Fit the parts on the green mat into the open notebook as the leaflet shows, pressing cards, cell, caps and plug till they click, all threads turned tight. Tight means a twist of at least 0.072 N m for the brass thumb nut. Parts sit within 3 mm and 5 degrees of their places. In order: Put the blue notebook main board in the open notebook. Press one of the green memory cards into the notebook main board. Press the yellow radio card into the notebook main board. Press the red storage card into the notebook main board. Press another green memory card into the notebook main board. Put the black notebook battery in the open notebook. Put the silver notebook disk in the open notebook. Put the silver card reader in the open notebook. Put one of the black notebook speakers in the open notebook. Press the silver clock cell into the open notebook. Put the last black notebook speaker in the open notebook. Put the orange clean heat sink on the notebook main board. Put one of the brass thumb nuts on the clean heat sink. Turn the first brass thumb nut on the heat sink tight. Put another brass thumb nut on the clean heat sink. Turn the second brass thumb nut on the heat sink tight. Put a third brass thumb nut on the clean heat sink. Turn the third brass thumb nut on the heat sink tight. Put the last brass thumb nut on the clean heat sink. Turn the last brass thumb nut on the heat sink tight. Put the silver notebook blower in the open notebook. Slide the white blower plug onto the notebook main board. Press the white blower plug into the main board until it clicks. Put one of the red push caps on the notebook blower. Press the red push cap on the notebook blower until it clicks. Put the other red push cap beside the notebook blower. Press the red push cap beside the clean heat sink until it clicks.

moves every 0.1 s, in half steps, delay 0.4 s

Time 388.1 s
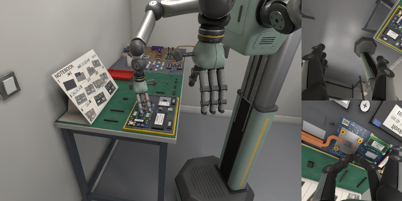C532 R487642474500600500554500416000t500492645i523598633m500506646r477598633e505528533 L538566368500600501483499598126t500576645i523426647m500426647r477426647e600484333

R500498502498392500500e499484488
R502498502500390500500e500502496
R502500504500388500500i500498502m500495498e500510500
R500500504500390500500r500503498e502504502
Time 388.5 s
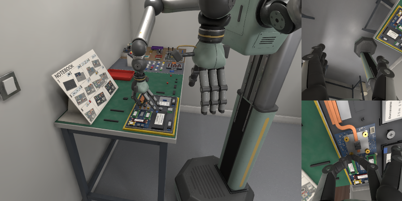C532 R487642474500600500599500484000t500492645i523596634m500506647r477595635e505521529 L538566368500600501483499598126t500576645i523426647m500426647r477426647e600484333

R500498502498390500500i500499501e500500498
R502500502498390500500t500503499e500498496
R502500502500396502500e499500492
R502514502500436502500m500496498
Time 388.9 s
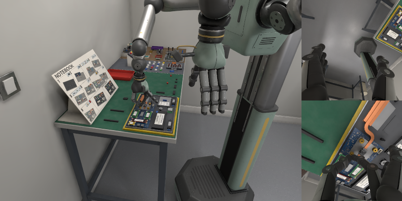C532 R487642474501600500578500563000t500492645i523592637m500506647r477593637e505521529 L538566368500600501483499598126t500576645i523426647m500426647r477426647e600484333

R502526502500486500500e502536496
R502526502500544500500e505552514
R502524504498588498500e506554520
R502522502498608498500
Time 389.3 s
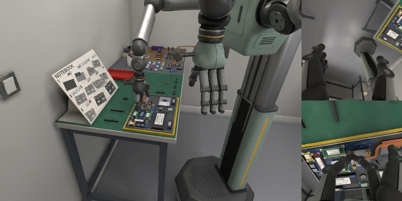C532 R487642474500600500512500599000t500492645i523591638m500506647r477596635e505521528 L538566368500600501483499598126t500576645i523426647m500426647r477426647e600484333

R504522502500614498500
R504522502500612500500m500496501
R504520502500604500500t500504499
R504506502500566498500t500502499i500503498m500498502r500502498
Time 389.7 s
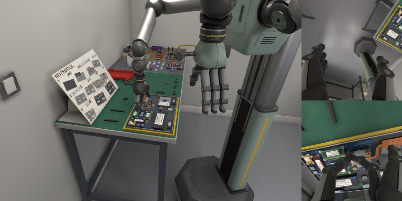C532 R487643474500600499550501587000t500491645i523591638m500505644r477596635e505529532 L538565368500600501483499598126t500576645i523426647m500426647r477426647e600484333

R504496502500526498500t500502500i500512491m500504503r500507494
R504508502t500503500m500501502
R504522502498510500500t500503499i500508494m500499500
R506524503498548500500t500504498i500500499m500497500r500501499
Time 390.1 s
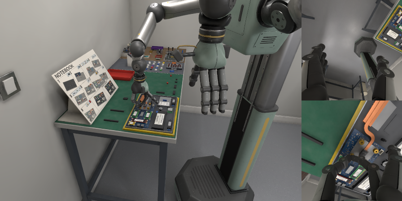C532 R487643474500600500596500528000t500491645i523591638m500504644r477596635e507535535 L538566368500600501483499598126t500576645i523426647m500426647r477426647e600484333

R504522504500590500500i500497503r500497502
R502522502502608500500i500495504r500496504e510538499
R502522502500612498500i500494505r500495504e508534501
R502520504500614498500r500494505
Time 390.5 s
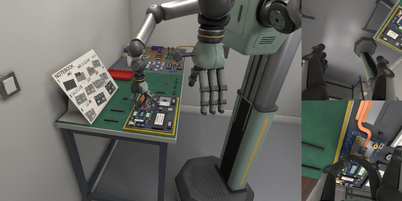C532 R487643474500600499599500516000t500491646i523602630m500505644r477602630e507537536 L538565368500600501483499598126t500576645i523426647m500426647r477426647e600484333

R505516506500604500500r500495503
R504496504500568500500t500503499i500500499m500502503r500499500e505510506
R504476504t500500499i500505496m500505503r500506495e492472501
R504474504500506500500t500498500i500508493m500506502r500509493
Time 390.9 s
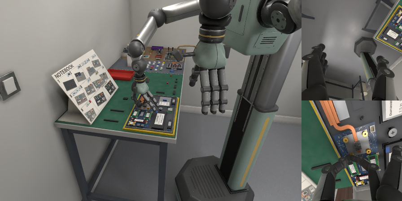C532 R487644474500600500581500442000t500490645i523596635m500503643r477597634e509542537 L538566368500600501483499598126t500576645i523426647m500426647r477426647e600484333

Ri500508494
Rt500498500r500504496
Rr500502498
R500498502
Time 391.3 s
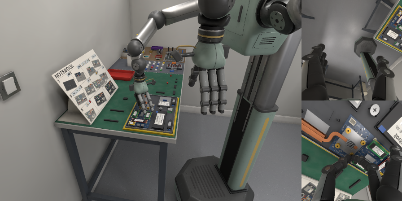C532 R486641474500600500553500415000t500490645i523597634m500507646r477597634e508540539 L537566368500600501483499598126t500576645i523426647m500426647r477426647e600484333

hold
hold
hold
hold
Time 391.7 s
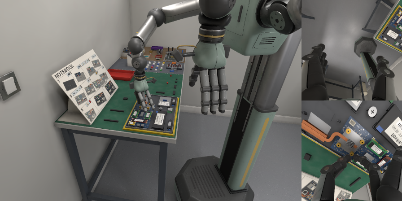C532 R487640474500600500552500415004t500488645i523603629m500510647r477602629e508540539 L538566368500600501483499598126t500576645i523426647m500426647r477426647e600484333

hold
hold
hold
hold
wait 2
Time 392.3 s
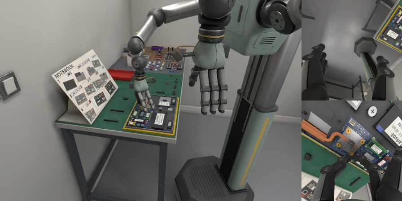C532 R487640474500600500552500415004t500488645i523603629m500510647r477602629e508540539 L538566368500600501483499598126t500576645i523426647m500426647r477426647e600484333

R502476502
R501456506500498500500t500498500m500502500e492466505
R500462524500488500500t500495500m500505500e492454517
R500478544500476500500t500492500m500509500e497458534
R500490560500470500500t500489500m500511500e502470544
R499496566500466500500t500488500m500512500e507480548
R499500568500464498500t500487500m500512500
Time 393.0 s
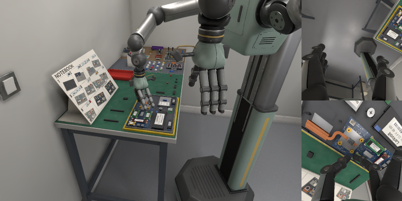C532 R487634475500600500554500416006t500487645i523603629m500511647r477602629e507533541 L538566368500600501483499598126t500576645i523426647m500426647r477426647e600484333

R499500568500464498500t500487500m500512500
R501498566500464500500t500487500m500512500
R501498566500464500500t500487500m500512500
R499498566500464500500t500489500m500510500
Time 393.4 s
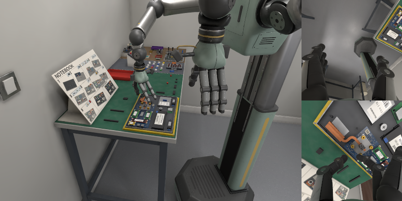C532 R486632488500600500572500431028t500477645i523603629m500523647r477602629e508528552 L538566368500600501483499598126t500576645i523426647m500426647r477426647e600484333

R499500568500464500500
R499500566500464500500
R499498566500464500500
R499498566500464500500
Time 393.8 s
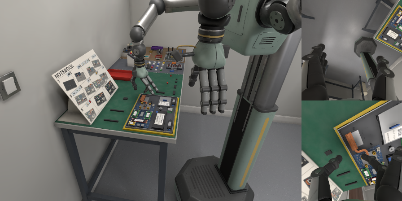C532 R486632502500600500588500453056t500463645i523603629m500536647r477602629e512525564 L538566368500600501483499598126t500576645i523426647m500426647r477426647e600484333

R499500566500466500500
R499500566500464502500
R499498566500464502500
R501498566500464500500
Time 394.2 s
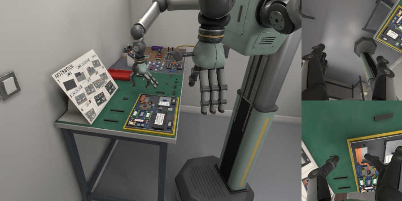C532 R485632517500600500598500480066t500457645i523603629m500541647r477602629e517523574 L538566368500600501483499598126t500576645i523426647m500426647r477426647e600484333

R500498564500464500500
R499498566500464500500
R499500566500464500500
R501500566500464500500
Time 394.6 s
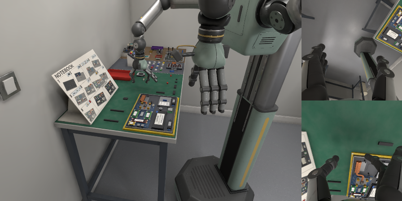C532 R484632532500600500600500507066t500457645i523603629m500541647r477602629e523521583 L538566368500600501483499598126t500576645i523426647m500426647r477426647e600484333

R501498566500464500500
R499498566500464500500
R498498564500464500500
R500498564500464500500
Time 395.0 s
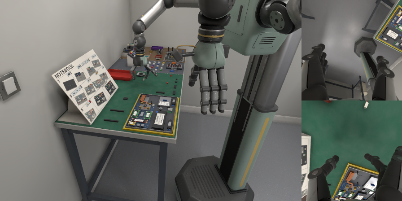C532 R483633546500600500594500534066t500457645i523603629m500541647r477602629e529520590 L538566368500600501483499598126t500576645i523426647m500426647r477426647e600484333

R500498564500466502500
R501498566500464502500
R498498564502464500500
R498498564502464500500e515508511
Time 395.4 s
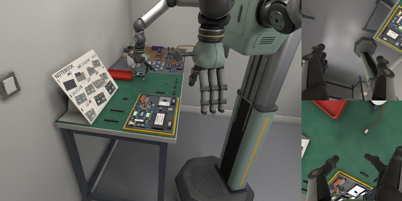C532 R483632561500600499581500558066t500457645i523603629m500541647r477602629e535519595 L538566368500600501483499598126t500576645i523426647m500426647r477426647e600484333

R500498564500464500500
R501500566500464500500
R498498564500464500500
R500498564500464500500
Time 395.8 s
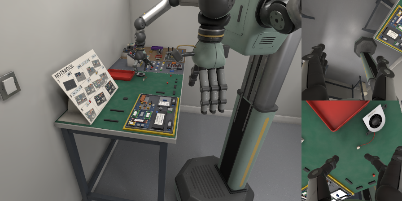C532 R482632575500600500562500578066t500457645i523603629m500541647r477602629e540519599 L538566369500600501483499598126t500576645i523426647m500426647r477426647e600484333

R500502558500464502500
R501512550500470502500
R502524540500476500500
R500536524502486500500
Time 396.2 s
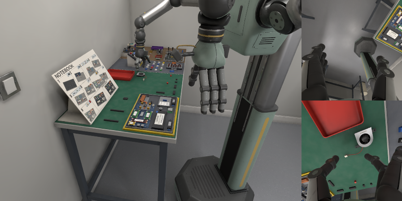C532 R481632590501600499539500592066t500457645i523603629m500541647r477602629e543519601 L538566369500600501483499598126t500576645i523426647m500426647r477426647e600484333

R501544510
R502546502
R502540500
R502522500
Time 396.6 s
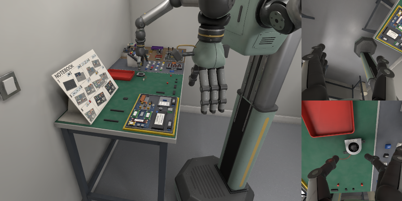C532 R481637600500600499518501598066t500457645i523603629m500541647r477602629e542521600 L538566369500600501483499598126t500576645i523426647m500426647r477426647e600484333

hold
hold
hold
hold
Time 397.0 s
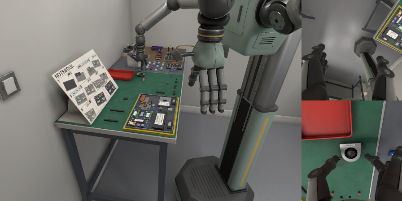C532 R481646601501600500518500598066t500457645i523603629m500541647r477602629e539525598 L537566369500600501483499598126t500576645i523426647m500426647r477426647e600484333

R502498496
hold
hold
hold
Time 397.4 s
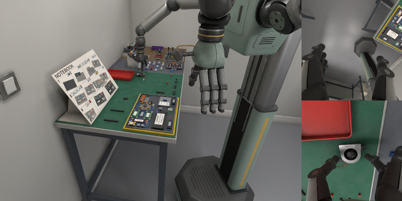C532 R481646601500600500518500598066t500457645i523603629m500541647r477602629e539525598 L538566369500600501483499598126t500576645i523426647m500426647r477426647e600484333

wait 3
R502508498
R502520498
R502518500
R502512500
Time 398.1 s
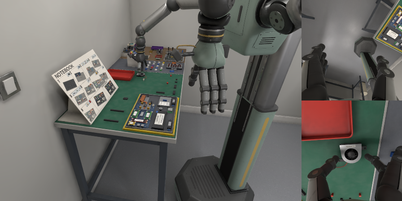C532 R481647600500600500518500598066t500457645i523603629m500541647r477602629e539525598 L538566369500600501483499598126t500576645i523426647m500426647r477426647e600484333

hold
hold
hold
Rt500503500m500496500
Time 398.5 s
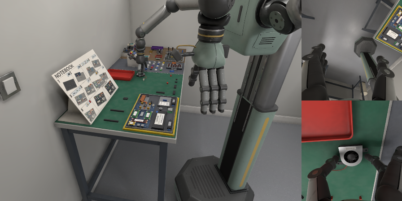C532 R481651600500600500518500598066t500457645i523603629m500541647r477602629e537528596 L537566369500600501483499598126t500576645i523426647m500426647r477426647e600484333

Rt500505500m500495500
Rm500495500
Rt500505500m500495500
Rt500505500m500495500
Rt500505500m500495500
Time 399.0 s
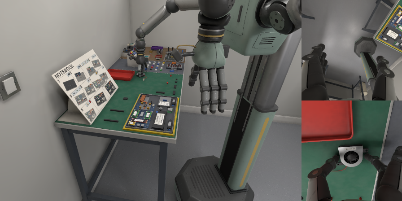C532 R481651600500600500518500598062t500459645i523603629m500539647r477602629e537528596 L538566369500600501483499598126t500576645i523426647m500426647r477426647e600484333

Rt500502499m500496499
Rt500506499i500498502m500490498r500497502
Rt500510498i500494505m500483497r500495504
Rt500511498i500492507m500483497r500494505
Rt500512498i500493506m500483497r500494505
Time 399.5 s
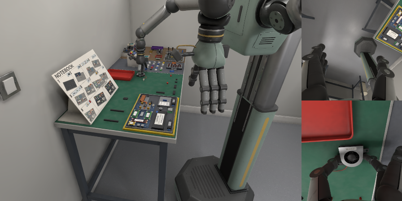C532 R481651600500600500518500598055t500463645i523603629m500535647r477602629e537528596 L538566369500600501483499598126t500576645i523426647m500426647r477426647e600484333

Rt500513498i500494505r500494505
Ri500493505r500493505
Rm500483496r500493504
Rt500512498r500493504
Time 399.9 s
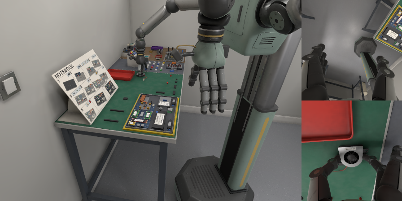C532 R481651600500600500518500598053t500463645i523596635m500534646r477597634e537528596 L538566369500600501483499598126t500576645i523426647m500426647r477426647e600484333

R502492500i500497502m500482496r500493504
R502480500i500497502r500494503
R502462498i500497502r500495503
R504442500r500495503
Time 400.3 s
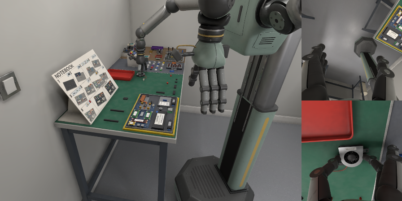C532 R481651600500600500518500598052t500464645i523590639m500534647r477588639e537528596 L538566369500600501483499598126t500576645i523426647m500426647r477426647e600484333

R504426500e518460516
R504414500r500495503
R503410494
R507412485
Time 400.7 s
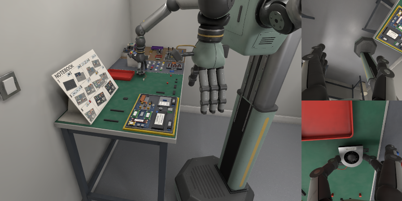C532 R481643600500600500518500598052t500464645i523587641m500534647r477582643e540524599 L537566369500600501483499598126t500576645i523426647m500426647r477426647e600484333

R512432461498496498500
R521462428500492498500
R527486403500492500500
R532496394500492500500
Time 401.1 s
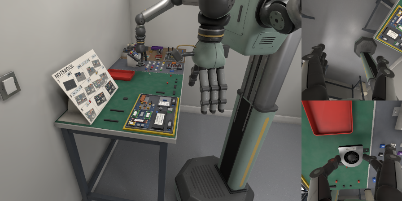C532 R481624599500600500518500598052t500464645i523586642m500534647r477578645e547516604 L538566369500600501483499598126t500576645i523426647m500426647r477426647e600484333

R532498396500492498500
R532498396500490498500e472492483
R530498395498490500500e468492479
R530498395498492500500e463496475
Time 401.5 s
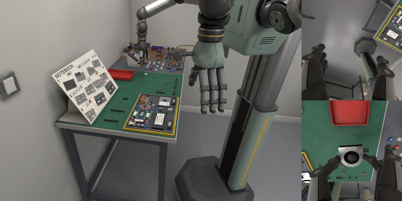C532 R487619580500600500512500599052t500464645i523586642m500534647r477578645e548515605 L538566369500600501483499598126t500576645i523426647m500426647r477426647e600484333

R532500396500492500500e455496468
R530498395500490500500e448492461
R530498397498490500500
R530498397498492500500
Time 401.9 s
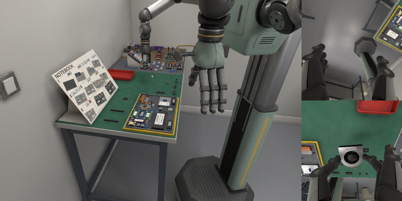C532 R493619557500600500505500600052t500464645i523586642m500534647r477578645e542514601 L538566368500600501483499598126t500576645i523426647m500426647r477426647e600484333

R530498397500492500500
R530498397500490500500
R530498397498490498500e440496424
R532500396498492498500
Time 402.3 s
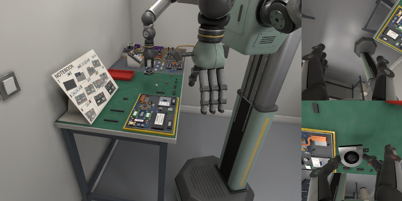C532 R500619534500600500498500600052t500464645i523586642m500534647r477578645e531513591 L538566368500600501483499598126t500576645i523426647m500426647r477426647e600484333

R532498396500492500500
R530498401500492500500
R526502413498492500500
R520508436498494500500
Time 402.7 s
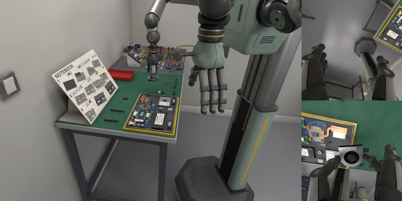C532 R506619511501600500491500600052t500464645i523586642m500534647r477578645e517513575 L538566368500600501483499598126t500576645i523426647m500426647r477426647e600483333

R513508465
R507502489
hold
hold
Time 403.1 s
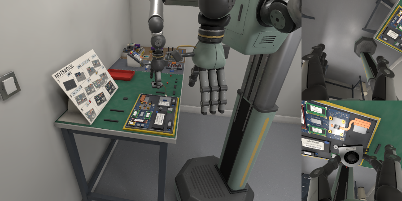C532 R512620492501600500486500599052t500464645i523586642m500534647r477578645e509515558 L538566368500600501483499598126t500576645i523426647m500426647r477426647e600483333

hold
hold
hold
R500500504
